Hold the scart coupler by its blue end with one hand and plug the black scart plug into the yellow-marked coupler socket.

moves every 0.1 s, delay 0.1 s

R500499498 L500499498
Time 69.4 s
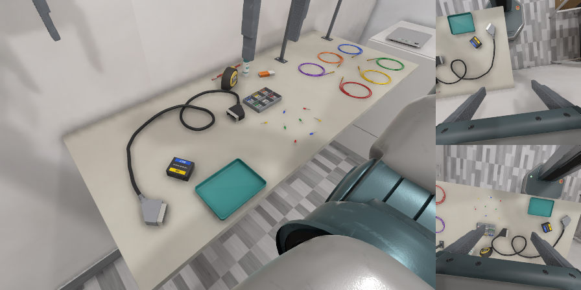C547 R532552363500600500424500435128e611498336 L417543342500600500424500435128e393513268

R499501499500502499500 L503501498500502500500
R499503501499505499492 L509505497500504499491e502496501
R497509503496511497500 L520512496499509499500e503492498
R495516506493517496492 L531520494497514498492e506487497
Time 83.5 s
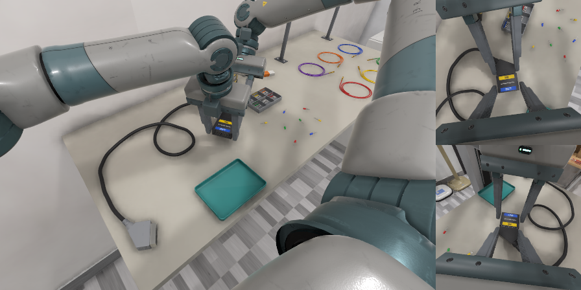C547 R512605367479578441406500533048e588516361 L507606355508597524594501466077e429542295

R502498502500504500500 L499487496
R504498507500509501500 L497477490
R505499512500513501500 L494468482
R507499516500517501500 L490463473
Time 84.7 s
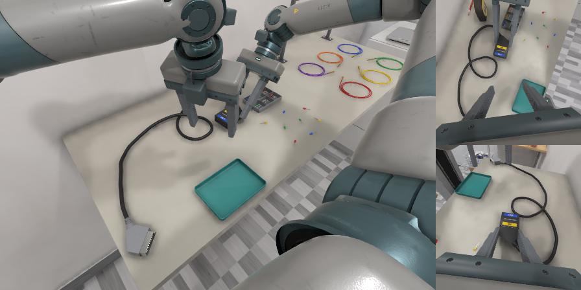C547 R517609380455577455429500571048e604523355 L502586339508597524594501465079e419529289

R500505500500502500500
hold
hold
hold
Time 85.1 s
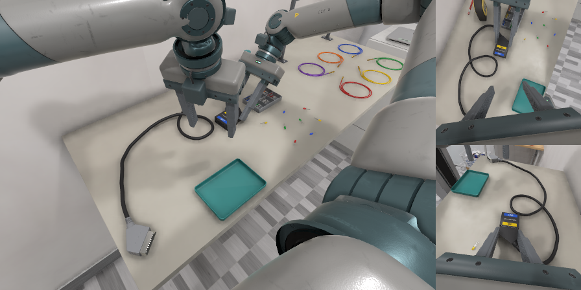C547 R517611380454577456431500572048e604525355 L501586339508597524594501465079e419528289

R500499498500500500525 L497499495499496500500
L493500489498490500497
L486501479495480501500
L480502470493470501500
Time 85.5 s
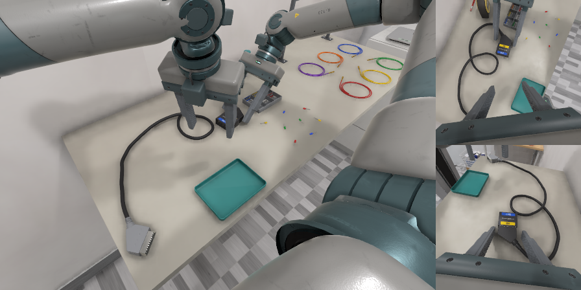C547 R517611380454577456431500572073e604525355 L500586337506597523596500471076e418528289

L475503462491462501500
R500498499 L471504457489457500500e484489490
R501493500 L469504454488454499500
R502486500 L468504453488453497497
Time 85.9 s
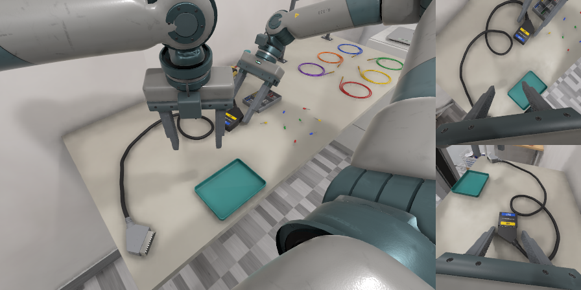C547 R517611380454577456431500572073e604525356 L493587326499599514599500512076e415525287

R504473502 L468504452488453496500
R507461505 L468505451489453494500
R511451509e503484492 L468507451490453493500e455504474
R514447512 L468510450491453492500e449506468
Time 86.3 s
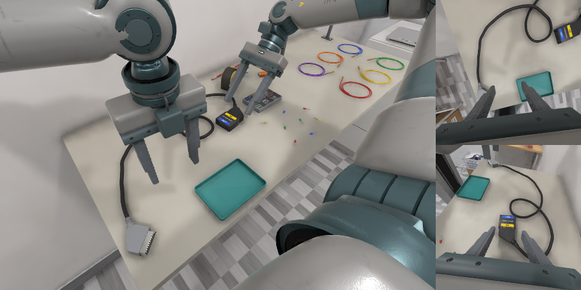C547 R518603382454577456431500572073e606523354 L482589311500600501580499561073e404524281

R515451511 L467515450492453491500e445509462
R514458510 L468519451493456490497
R510469507 L472523457495463491497
R507478505 L478525464496472493500
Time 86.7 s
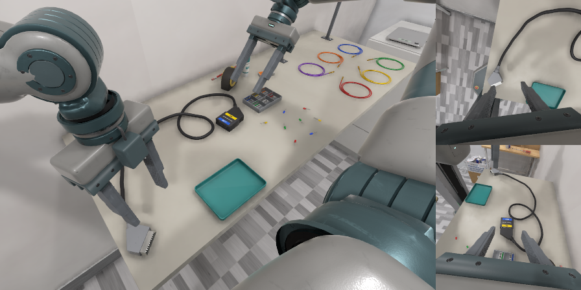C547 R523587386454577456431500573073e607518351 L472594295512599497539499592070e387526269

L485523475497483496500
L491517483498490498500
L495510491
hold
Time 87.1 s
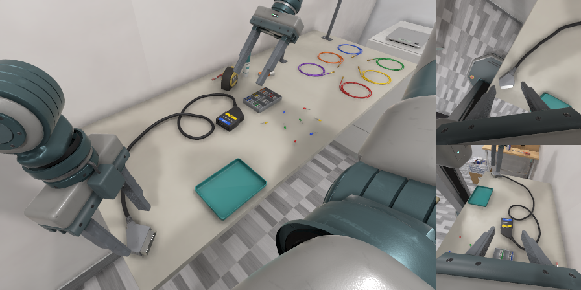C547 R524584387454577456431500572073e607517351 L467601288517598497520500598070e377532261

R500498498
hold
hold
hold
L500505499
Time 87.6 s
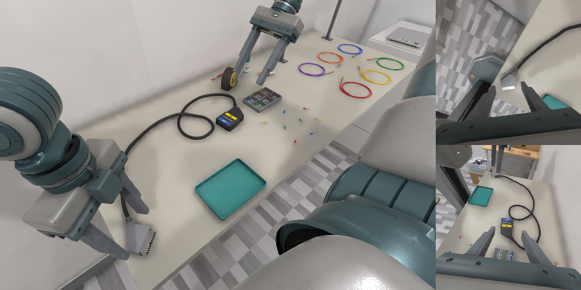C547 R524583387454577456431500572073e607516351 L467602287517598497519500598070e376533260

L500511499
L500520499
L500526499
L500525498
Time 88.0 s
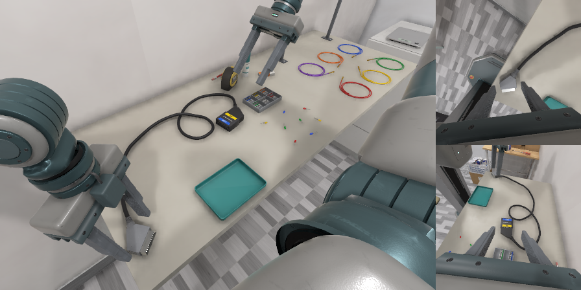C547 R524583387454577456431500572073e607516351 L467606287517598496519500598070e376535260

L500519498501501500500
L499510499
hold
hold
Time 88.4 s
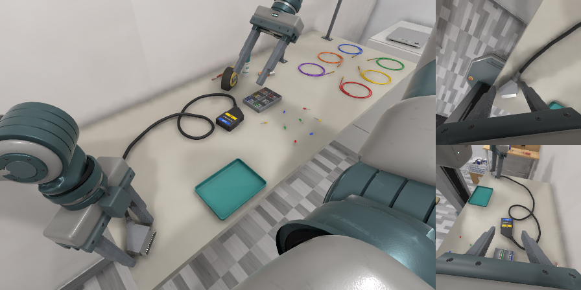C547 R524584387454577456431500572073e607516351 L467612287517598497520500598070e375540261

L500500499
L500500499500500500460
L500500499500500500460
L500499499500500500460
L500499499500500500490
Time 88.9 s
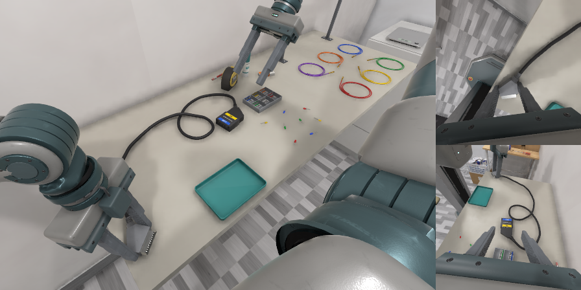C547 R524584387454577456431500572073e607516351 L467613287517598497520500598049e375540261

L500499498500500500490
L500499498500500500490
hold
L500499499
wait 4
L501495502500499500500
L502491506500498500500
L505489517500496500500e508489507
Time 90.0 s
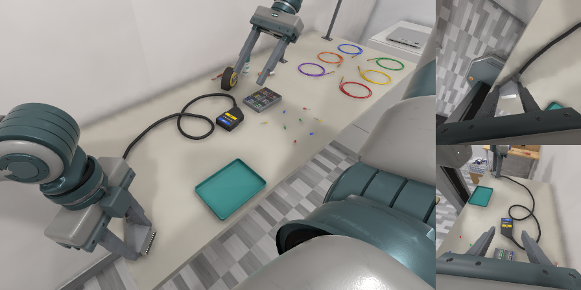C547 R524584387454577456431500572073e607516351 L467612287517598497520500598048e375540261

L508490526500494501500e513491513
L510496532500492501500e515495516
L510502531501492501500
L507507523501494500500
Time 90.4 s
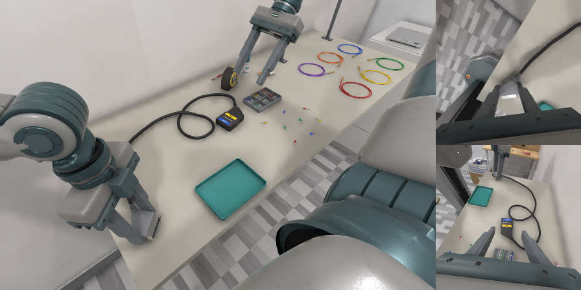C547 R524584387454577456431500572073e607516351 L469609295517598497514501599048e379537265

L504508514
L502506506
L501503502501499500524
hold
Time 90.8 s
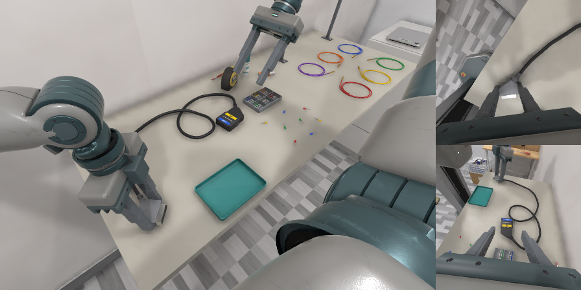C547 R524584387454577456431500572073e607516350 L471612301517599498509500600048e382539268

hold
hold
hold
hold
L499494499
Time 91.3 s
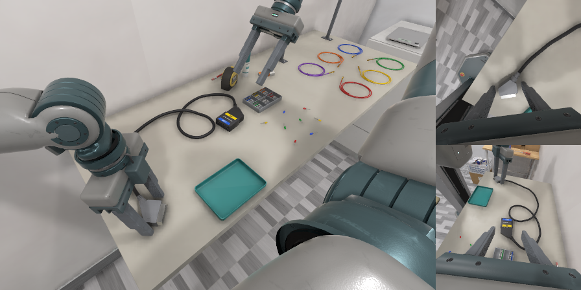C547 R524584387454577456431500572073e607516350 L471612301517599499508500600072e382539268

L498487499
L496474499
L492462499
L487451500
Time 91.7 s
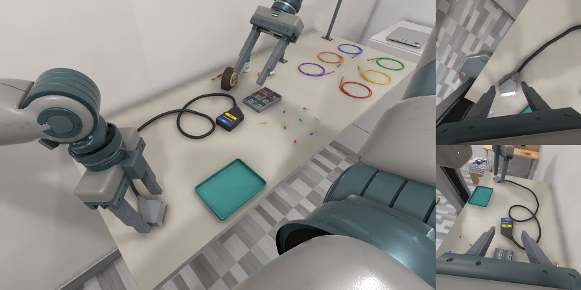C547 R524584387454577456431500572073e607516350 L470608301517599499508500600072e382537267

L483448500
L482451500e493472483
L484458500
L488469499
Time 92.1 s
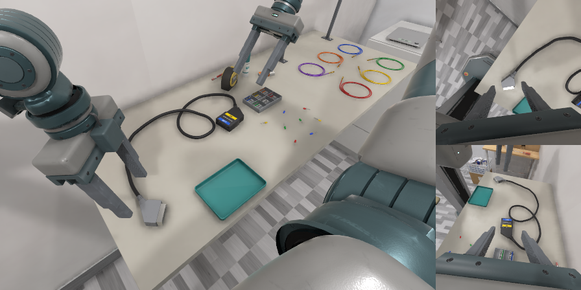C547 R524583387454577456431500572073e607516351 L465592302517599499508500600072e379528262

L492479499
L495488499
L498494499
hold
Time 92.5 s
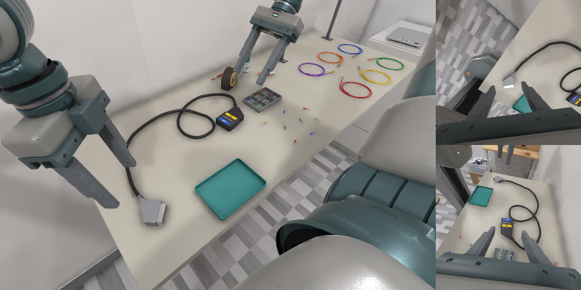C547 R524583387454577456431500572073e607516351 L462585302517599499508500600072e378524259

hold
hold
hold
hold
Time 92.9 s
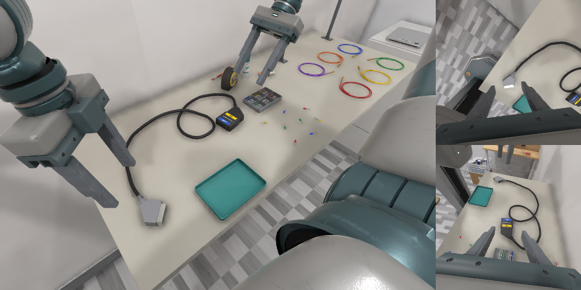C547 R524583387454577456431500572073e607516351 L462585302517599499508500600072e378523259

hold
hold
hold
hold
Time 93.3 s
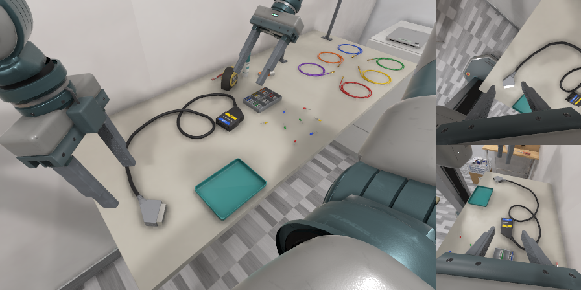C547 R524583387454577456431500572073e607516351 L462585302517599499508500600072e378523259

done
